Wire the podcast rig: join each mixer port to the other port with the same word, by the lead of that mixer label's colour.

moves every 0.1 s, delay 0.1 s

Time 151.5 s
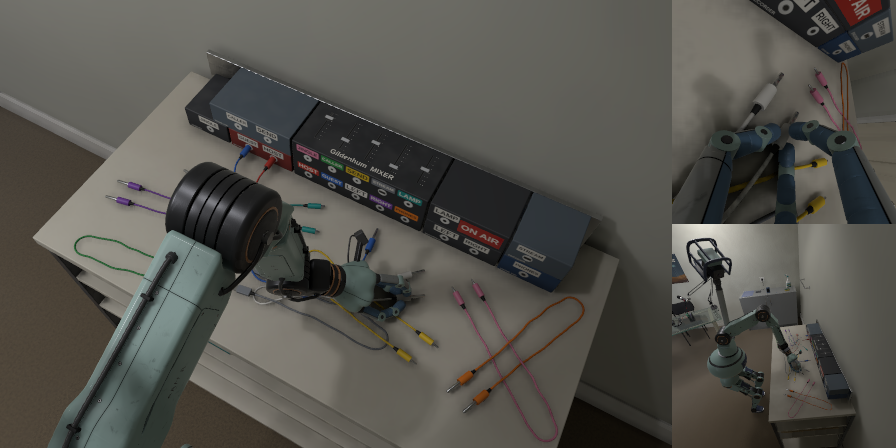C559 R533760368582557509538459417013t500487646i512507646m487511647e469642339

R501501499t500504498i496498497m505493497
R500499499t500504499
R499495499
R498490500t500503499i500500501m503495498
R496486500i501500501
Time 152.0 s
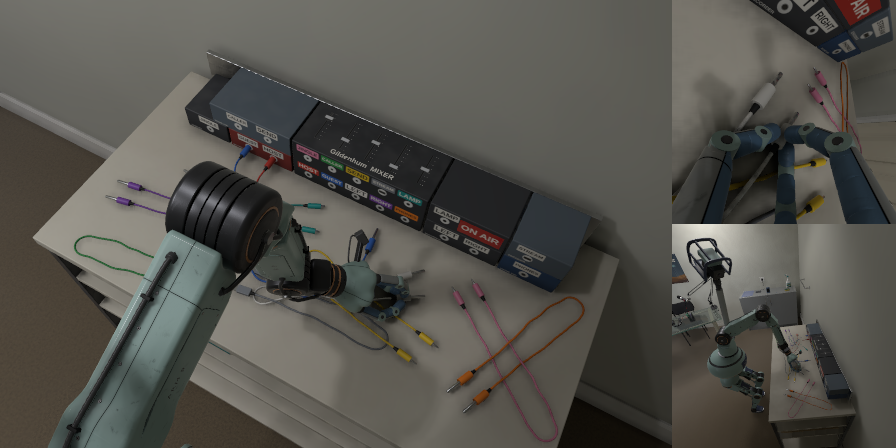C559 R533759368581557509538459418009t500487646i508505644m488510646e469641338

R494485499
R495486500
R496490500
R497495500
hold
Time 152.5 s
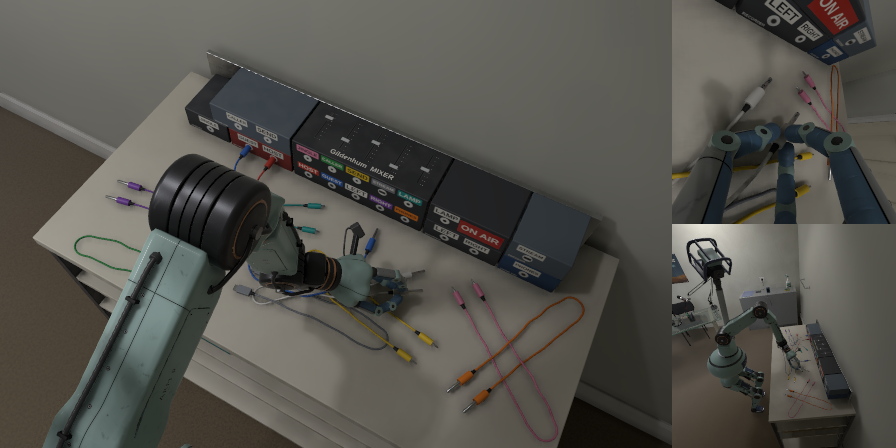C559 R530752368582557509538459417009t500487647i508505645m488510646e467635336

R500500500
hold
R500499500
R498496503500498500500
R495491507500494500500
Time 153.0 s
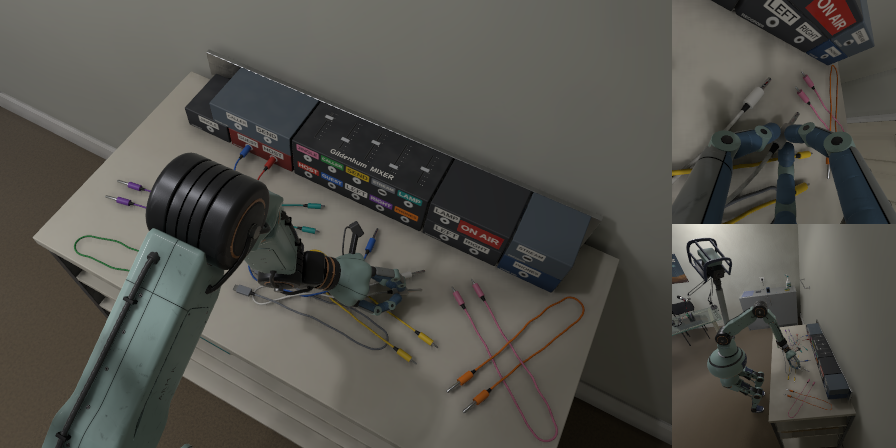C559 R530751368582557510539459418009t500487647i508505645m488510646e466635336

R491483512501490500500
R487477517501486499500
R484477520500483499500
R482481523500482499500
R479488526501482500500
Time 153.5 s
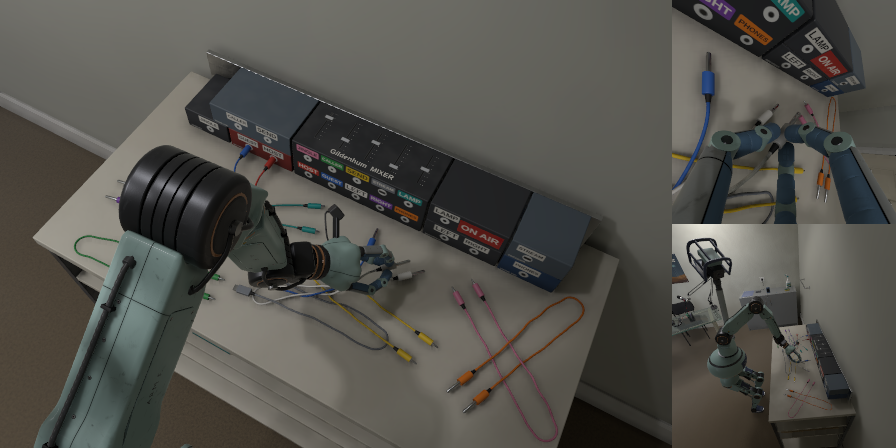C559 R523741377578556529557458429009t500487647i508505645m488510646e463626332

R475494528501482500500
R474498529501482499500
R475500529500482499500
R475503529501481500500t500504498i499499499m504494498
R478506527501481500500t500505497i498499498m505494497
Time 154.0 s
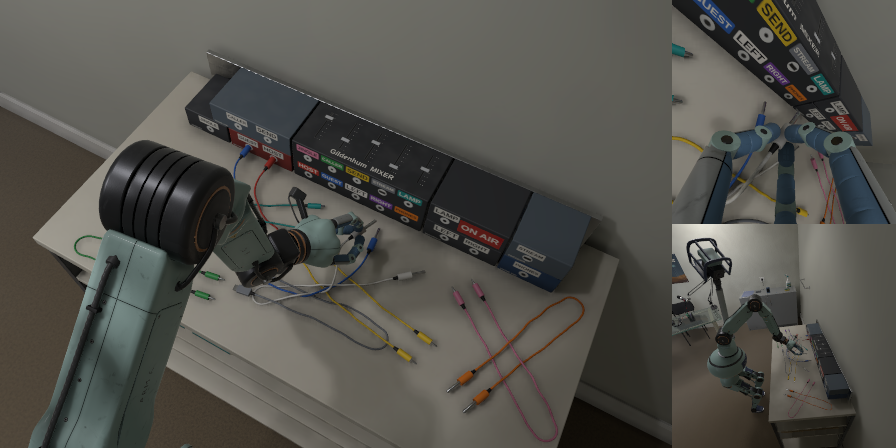C559 R509739392564555554577458451009t500487647i508505645m488510646e459623331

R484514524501481500500t500506497i497498498m506493496
R490522522501482499500t500507497i497498498m507493496
R498527520501484500500i496498498m508492495
R503529519501487500500
R507524517501491500500i497499499
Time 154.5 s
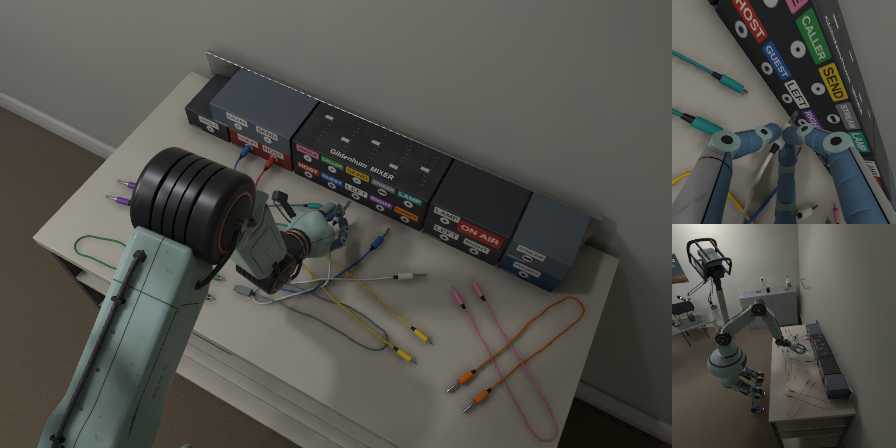C559 R502749405544554572588458477007t500487646i506503643m489510646e463632336

R507518515
R506510510500498500500
R504504507t500505498i501501501m505493497
hold
hold
